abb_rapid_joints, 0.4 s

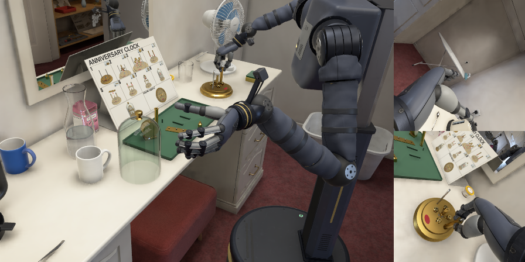R joints 99 106 -129 104 101 -23 -33, 373 -514 106, 7 -1 -100, 96 29 6, 4, tips 15 38 124, 25 57 125, 6 55 125, -10 43 56, -22 42 51. L joints -10 24 33 130 -20 -53 138, 447 562 390, 97 20 12, 19 -98 10, 96, tips 15 12 123, 21 -106 124, 4 -106 125, -13 -107 122, -28 -104 102. Torso joints 738. Camera 373 1229 762, 5 -86 -51, -99 -9 5
T_ROB_R: MoveAbsJ [98.6,106.3,-129.2,104.4,101.2,-22.5,-33.0], vmax, fine, tool0;
T_ROB_R: g_MoveTo 3.5;
T_ROB_R: Set_thumb [15.1,37.5,124.0];
T_ROB_R: Set_index [24.6,57.2,125.2];
T_ROB_R: Set_middle [6.2,54.9,125.0];
T_ROB_R: Set_ring [-10.0,43.0,55.8];
T_ROB_R: Set_little [-21.8,41.9,50.7];
T_ROB_L: MoveAbsJ [-10.1,24.4,33.0,130.2,-20.1,-52.5,137.8], vmax, fine, tool0;
T_ROB_L: g_MoveTo 96.0;
T_ROB_L: Set_thumb [15.0,12.0,123.1];
T_ROB_L: Set_index [21.1,-105.7,124.2];
T_ROB_L: Set_middle [4.0,-106.2,125.3];
T_ROB_L: Set_ring [-12.6,-106.9,121.5];
T_ROB_L: Set_little [-28.2,-104.4,102.2];
Set_torso [737.8];

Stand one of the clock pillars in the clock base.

T_ROB_R: g_MoveTo 13.0;
T_ROB_R: Set_thumb [14.9,31.9,124.2];
T_ROB_R: Set_index [24.7,62.8,125.3];
T_ROB_R: Set_middle [6.1,60.4,125.2];
T_ROB_R: Set_ring [-10.3,42.4,56.1];
T_ROB_R: Set_little [-21.1,41.2,51.4];
